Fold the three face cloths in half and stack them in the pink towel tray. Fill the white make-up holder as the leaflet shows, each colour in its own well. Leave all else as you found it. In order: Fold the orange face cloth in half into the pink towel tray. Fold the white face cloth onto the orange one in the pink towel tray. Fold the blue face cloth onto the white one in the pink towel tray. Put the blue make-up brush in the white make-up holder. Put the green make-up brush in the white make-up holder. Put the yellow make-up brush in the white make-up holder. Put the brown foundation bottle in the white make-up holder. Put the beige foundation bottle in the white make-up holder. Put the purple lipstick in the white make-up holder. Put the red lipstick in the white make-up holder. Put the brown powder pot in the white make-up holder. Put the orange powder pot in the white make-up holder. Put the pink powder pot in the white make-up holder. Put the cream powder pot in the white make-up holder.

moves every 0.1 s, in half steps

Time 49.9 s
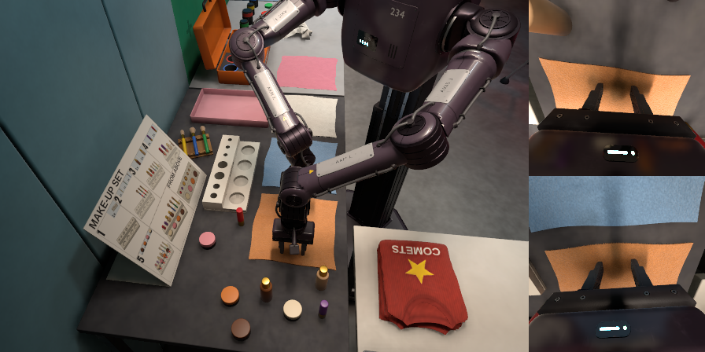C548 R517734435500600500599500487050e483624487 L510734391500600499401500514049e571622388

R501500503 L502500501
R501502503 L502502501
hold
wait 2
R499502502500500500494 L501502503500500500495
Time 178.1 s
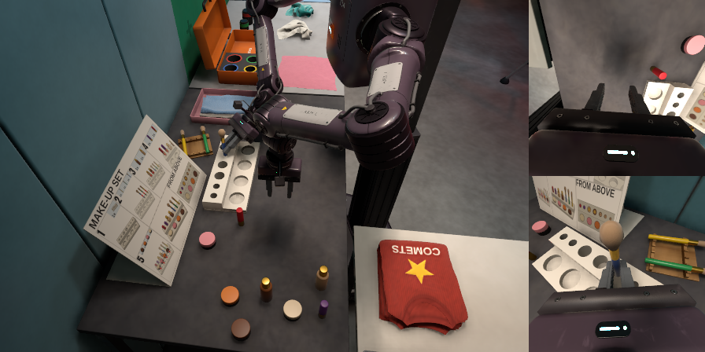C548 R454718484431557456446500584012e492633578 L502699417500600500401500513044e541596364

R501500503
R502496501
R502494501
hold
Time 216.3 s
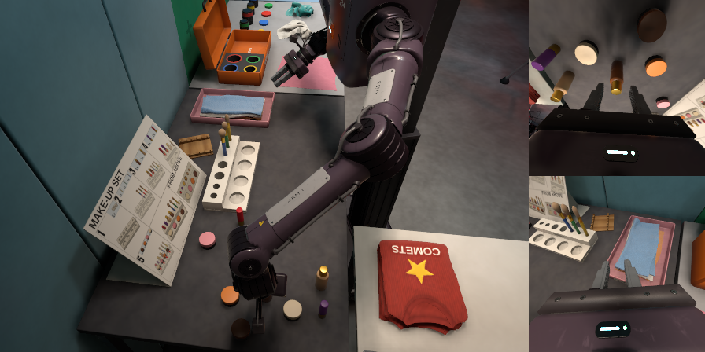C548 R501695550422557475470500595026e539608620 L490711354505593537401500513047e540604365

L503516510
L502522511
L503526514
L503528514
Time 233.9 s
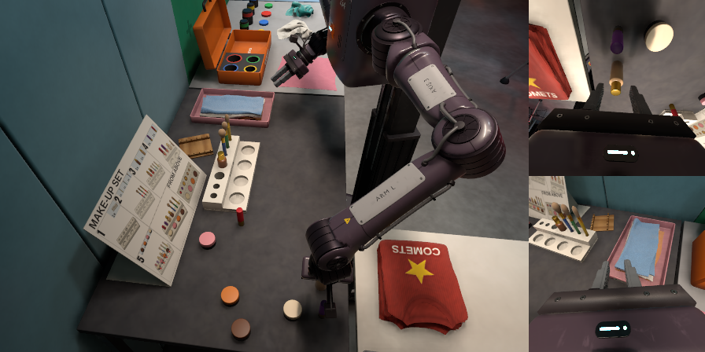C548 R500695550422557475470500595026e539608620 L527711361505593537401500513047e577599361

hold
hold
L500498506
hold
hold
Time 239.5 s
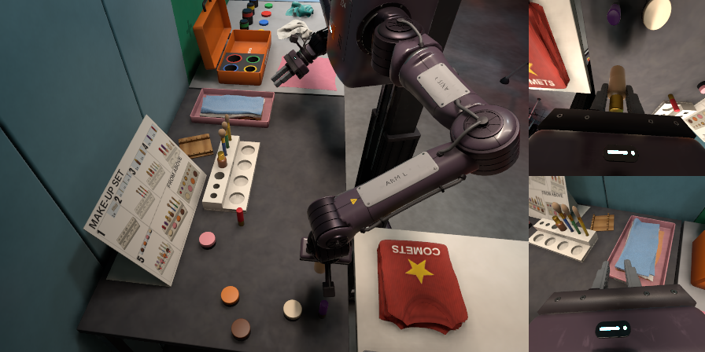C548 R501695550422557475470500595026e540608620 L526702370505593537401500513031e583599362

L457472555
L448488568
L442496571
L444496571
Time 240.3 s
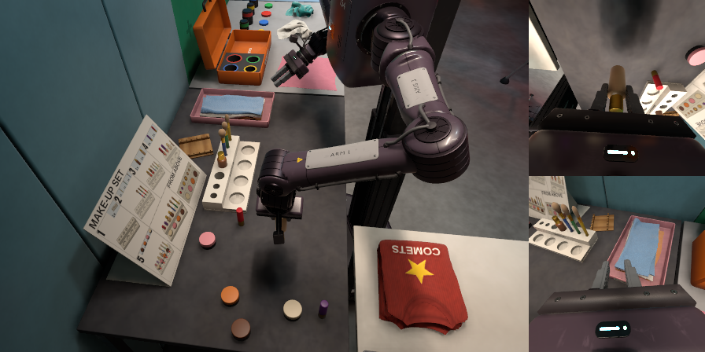C548 R500695550422557475470500595026e540608620 L501699400505593537401500513031e564601360

L444498571e428500506
L444498571e424496511
L443496569
L445496569
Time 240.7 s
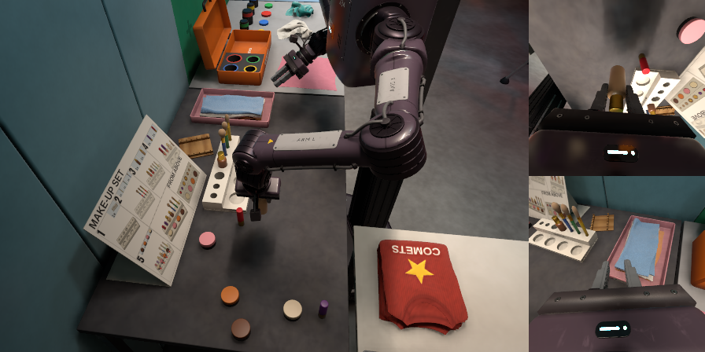C548 R500695550422557475470500595026e539608620 L487699415505593537401500513031e547601362

L446496572
L446496572
L446496572
L446498572
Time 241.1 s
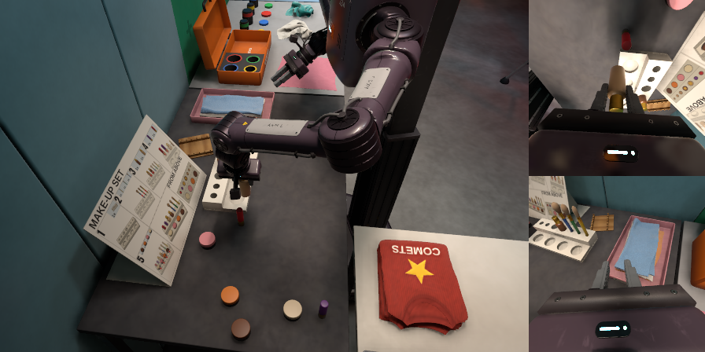C548 R500695550422557475470500595026e539608620 L475699432505593537401500513031e531603369

L448498573
L448498573
L449498571e434504553
L449498571e436502558
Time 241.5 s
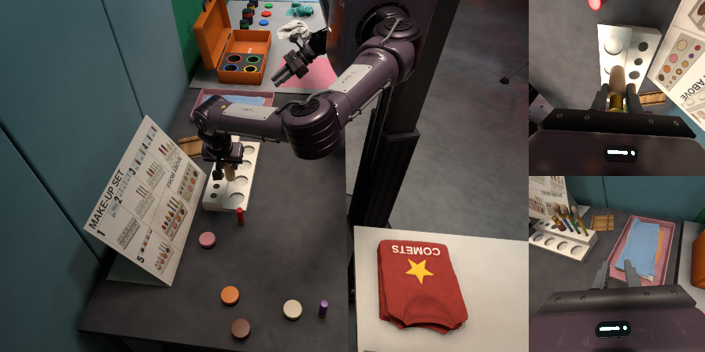C548 R500695551422557475470500595026e539608620 L463699448505593537401500513031e516605379

L449500571e441506562
L452504568
L466512547
L483522524
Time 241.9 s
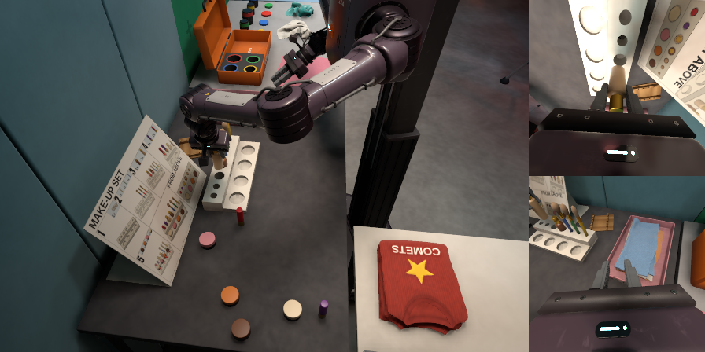C548 R500695551422557475470501595026e539608620 L453701461505593537401500513031e505607392

L495526507
L502526501
L503526497
L503526499
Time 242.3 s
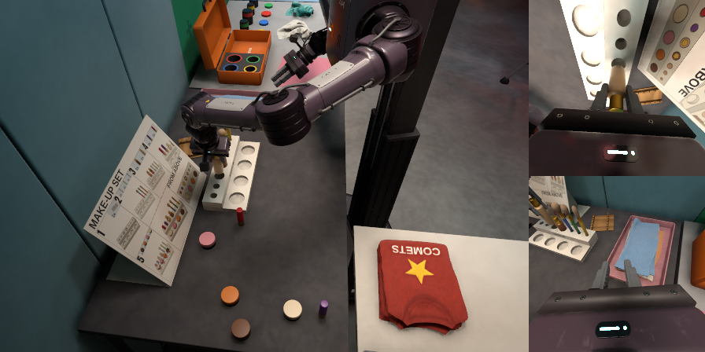C548 R501695550422557475470501595026e539608620 L453707461505593537401500513031e504610394

L501522498
L503520499
L503512499
L503506497
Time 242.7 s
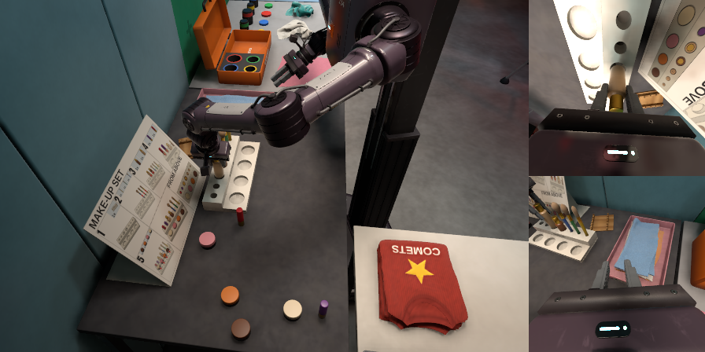C548 R500695551422557475470501595026e539608620 L453711461505593537401500513031e503613396

L503502497
L503500499
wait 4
L503498497
hold
L501498496
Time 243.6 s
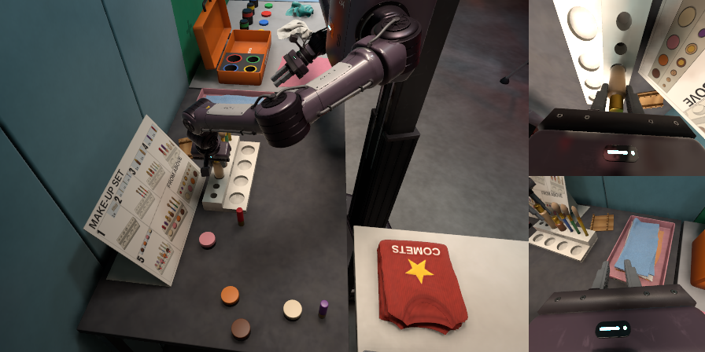C548 R500695551422557475470501595026e539608620 L453712461505593537401500513031e504613396

hold
hold
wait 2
L501500498
L501502498
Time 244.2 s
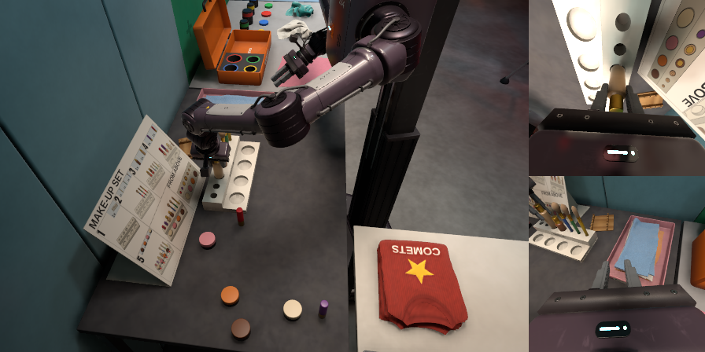C548 R500695551422557475470501595026e539608620 L452712461505593537401500513031e503613396

L503504497
L503506497
L503506499
L503504499
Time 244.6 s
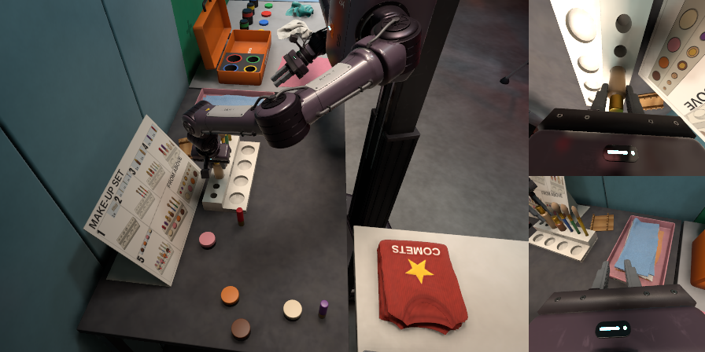C548 R500695551422557475470501595026e539608620 L453713461505593537401500513031e503614396

hold
hold
hold
L501504498
L501512498
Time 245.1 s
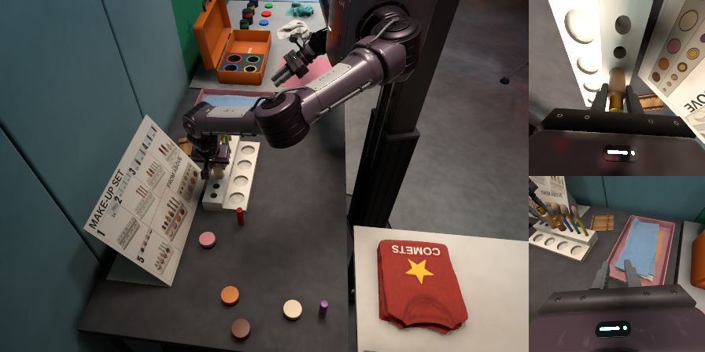C548 R500695551422557475470501595026e539608620 L452715461505593537401500513031e503614396

L502518501
L504518501
L503518499
L503518497
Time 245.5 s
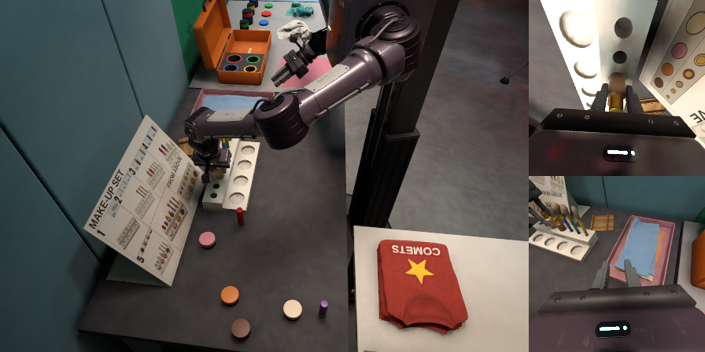C548 R500695551422557475470501595026e539608620 L452719461505593537401500513031e503617398

L503514499
L501510498
L503506499
L503502499
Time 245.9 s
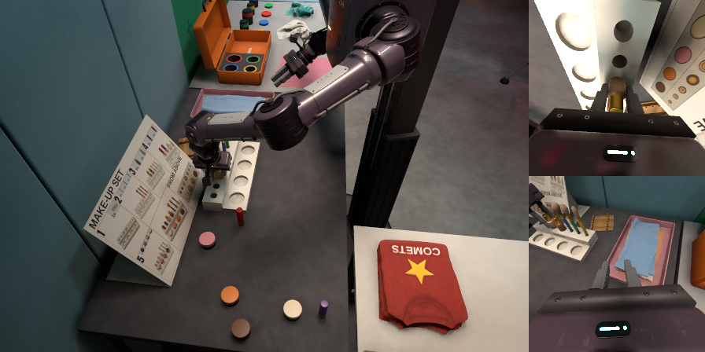C548 R500695551422557475470501595026e539608620 L452722461505593537401500513031e503618399

L503500499
hold
hold
L503500499500500500513
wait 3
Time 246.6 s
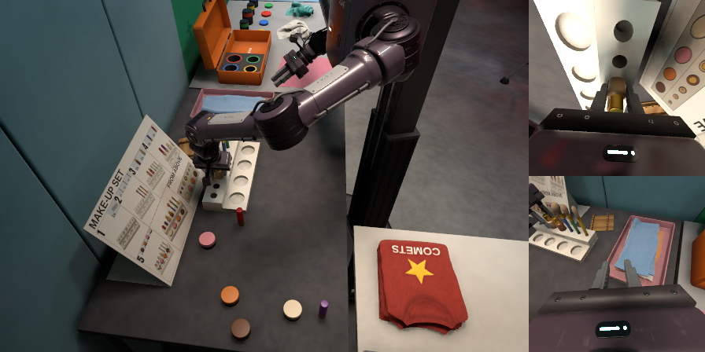C548 R500695551422557475470501595026e539608620 L452722461505593537401500513039e503618399

hold
hold
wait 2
L501492496
L500486494
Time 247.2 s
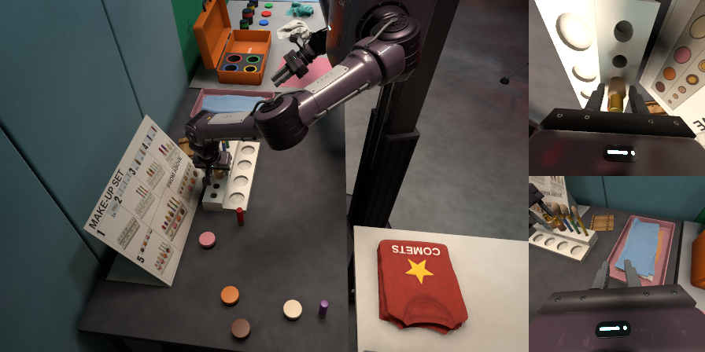C548 R500695551422557475470501595026e539608620 L452721461505593537401500513044e503618399

L502478490
L503468486
L501458481e502472482
L502454477
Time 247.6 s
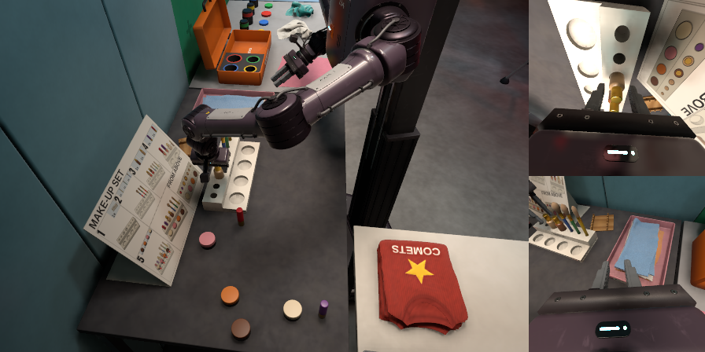C548 R500695551422557475470501595026e539608620 L452713457504593537401500513044e504614395

L510456467
L518462456
L533474438
L545484423
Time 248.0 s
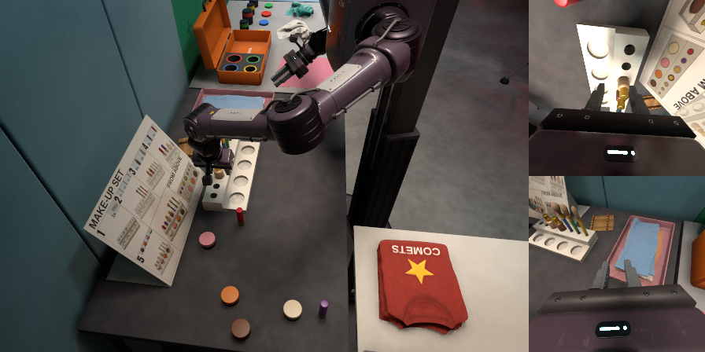C548 R500695551422557475470501595026e540608620 L457706446504593536401500513044e510609386

L549490418
L550492420502500501496
L550492420e553484453
L550492420e553478460
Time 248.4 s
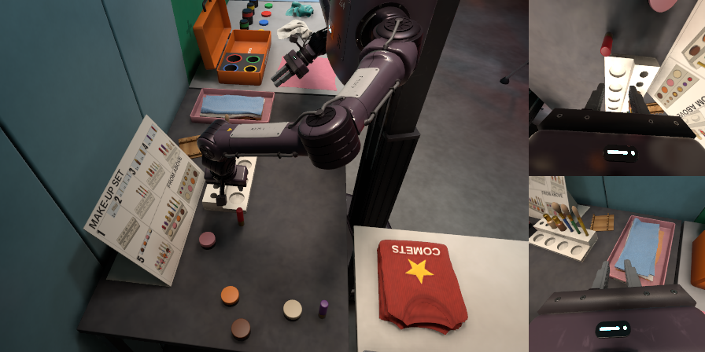C548 R501695550422557475470500595026e540608620 L468705428504593537401499513040e523606374

L548492420e553482464
L548492420501500498496e554490469
L550492420
L553494419
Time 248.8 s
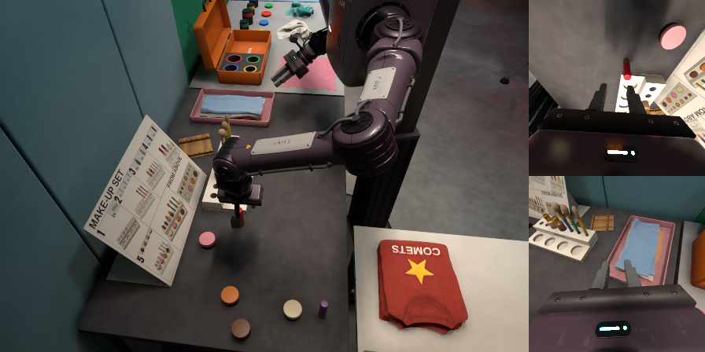C548 R500695550422557475470500595026e539608620 L479703410505593538401500513036e537602366

L550494420
L550496420
L551498423
L551500423
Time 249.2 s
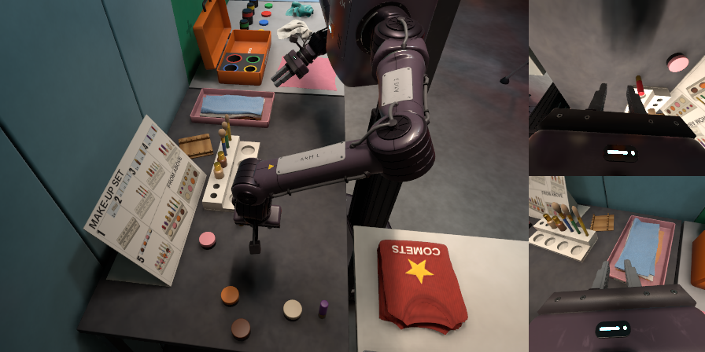C548 R501695550422557475470500595026e539608620 L490702392505592538401500513036e550601362

L551502423
L553506424
L553506424
L553506424
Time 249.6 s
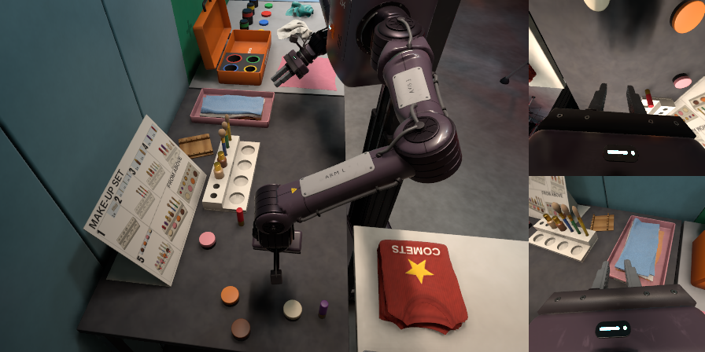C548 R501695550422557475470500595026e539608620 L501704375505592538401500513036e560601360

L553506424
L555506424
L553504426
L553504426
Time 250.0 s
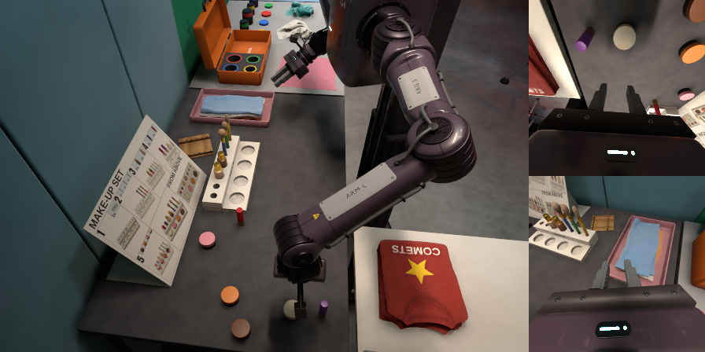C548 R501695550422557475470500595026e539608620 L513705357505592538401500513036e566601360

L553506424
L553508426
L549514437
L541520451
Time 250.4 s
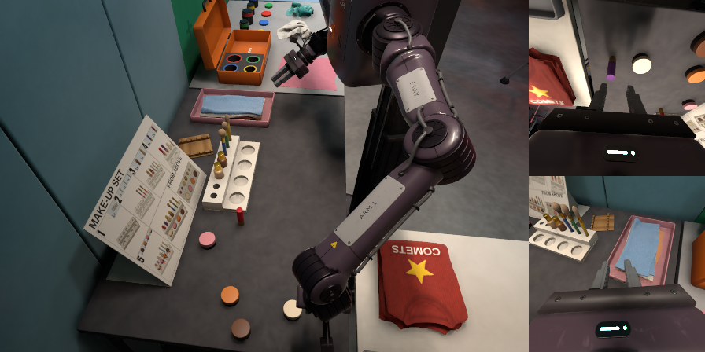C548 R501695550422557475470500595026e539608620 L524708342505592538401500513036e565602360

L525524477
L510526502
R501500503 L503520510
L502512507
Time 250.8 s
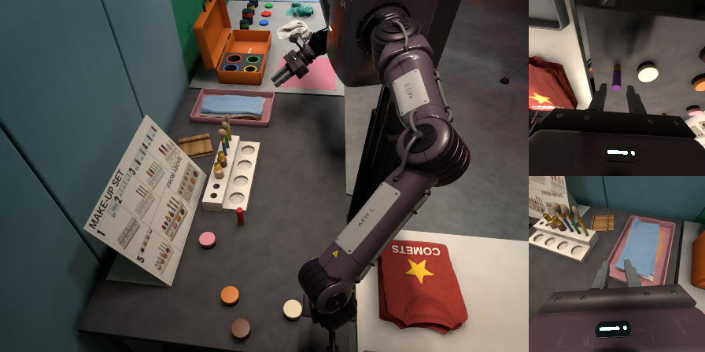C548 R500695550422557475470500595026e539608620 L526713341505592538401500513036e563603360

L501504504
hold
hold
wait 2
L501498504
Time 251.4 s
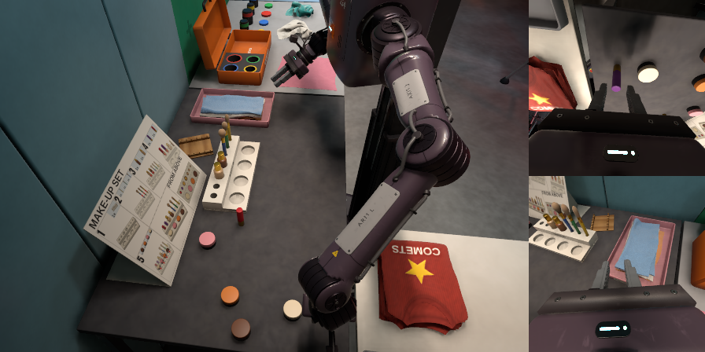C548 R500695550422557475470500595026e539608620 L526714341505592538401500513036e563603360

hold
hold
hold
L502500505
L502504505
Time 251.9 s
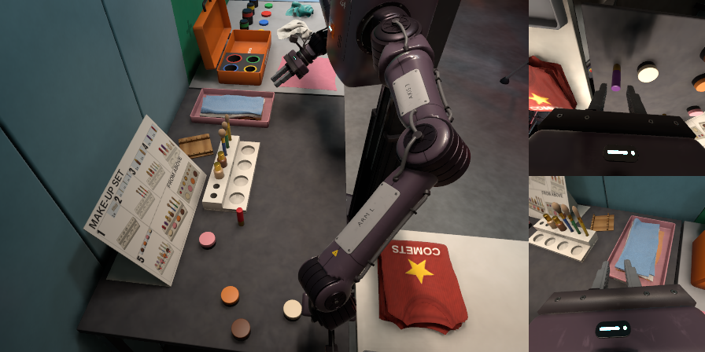C548 R500695550422557475470500595026e539608620 L526714342505592538401500513036e563603360

L504510508
L504516512
L503520514
L504522512
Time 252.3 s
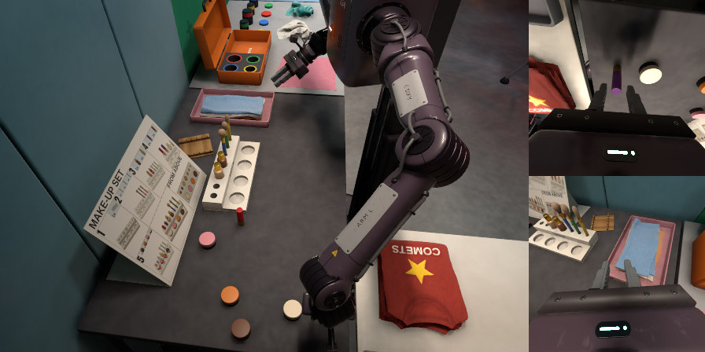C548 R500695550422557475470500595026e539608620 L526718344505592538401500513036e563604360

L504520512498500499500
L503516510
L502514507
L502512507
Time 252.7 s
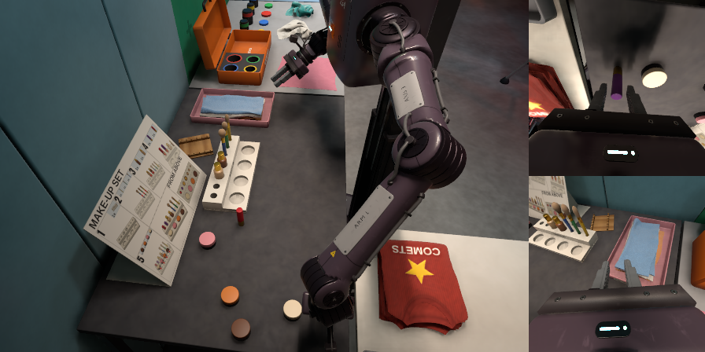C548 R500695550422557475470500595026e539608620 L527722345505593537401500513036e562605360

L502506505
L503502503
L501500503
hold
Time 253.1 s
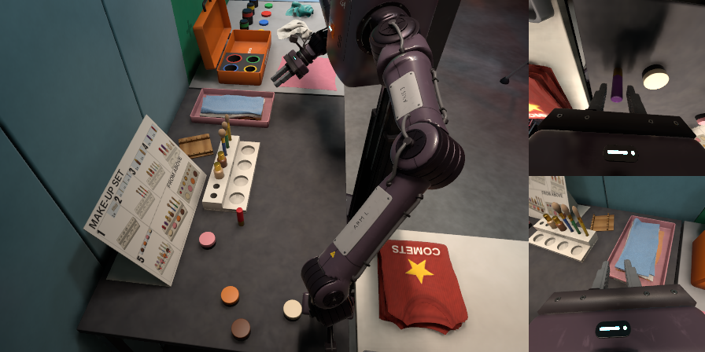C548 R500695550422557475470500595026e539608620 L527723346505593537401500513036e562605361

hold
L501498503500500500497
hold
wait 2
L502498501499500502497
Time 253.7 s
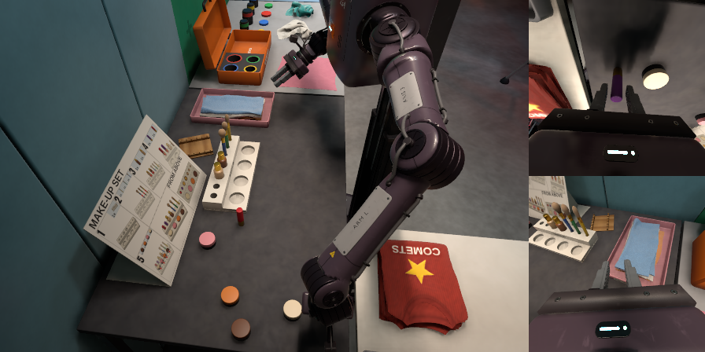C548 R500695550422557475470500595026e539608620 L527723346505593537401500513030e561605361

hold
L502498501500500500497
L501498503
L501498503500500500497
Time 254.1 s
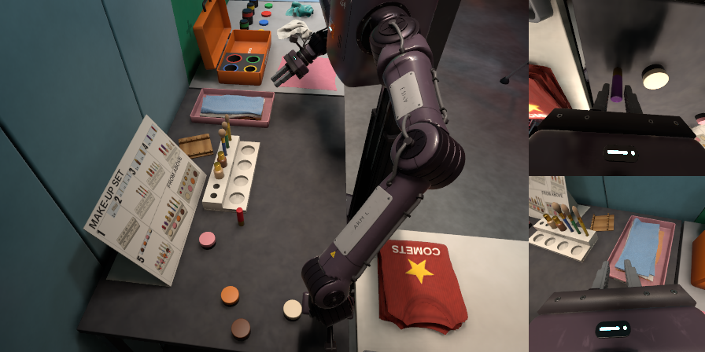C548 R500695550422557475470500595026e539608620 L527724346505593537401500513024e562605361

hold
L502498501500500500497
hold
L501498503500500500497
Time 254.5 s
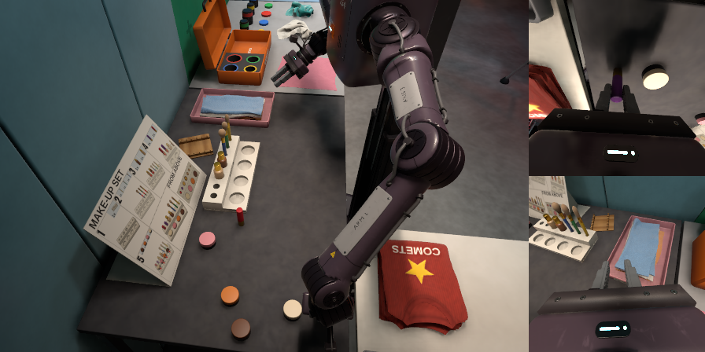C548 R500695550422557475470500595026e539608620 L527723346505593537401500513019e562605361

hold
L501498503500500500497
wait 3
L501492503
L501484503
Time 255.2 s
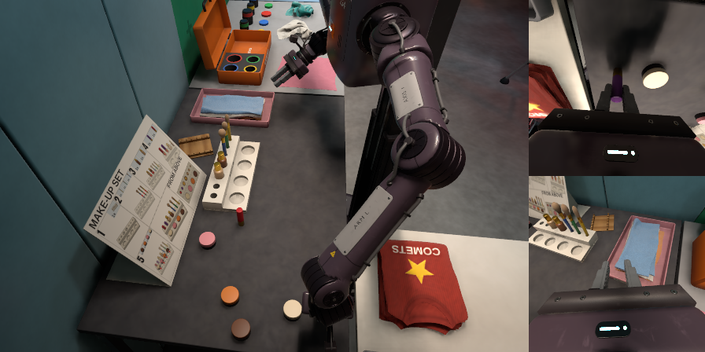C548 R500695550422557475470500595026e539608620 L527723346505593537401500513019e562605361

L502472501
L504462501
L501452503
L501446503
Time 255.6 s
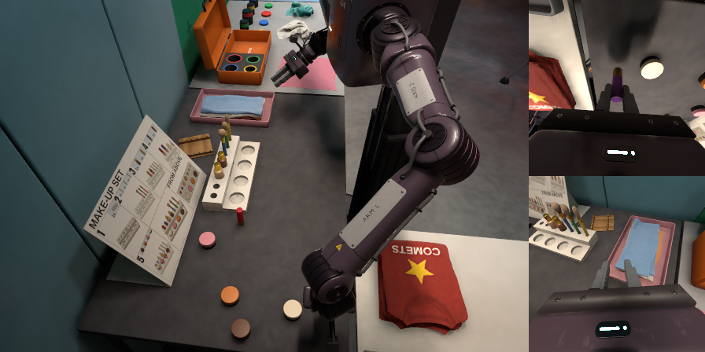C548 R500695550422557475470500595026e539608620 L527714346505593537401500513019e567602360

L501442504
L497442509
L485448522
L475456540
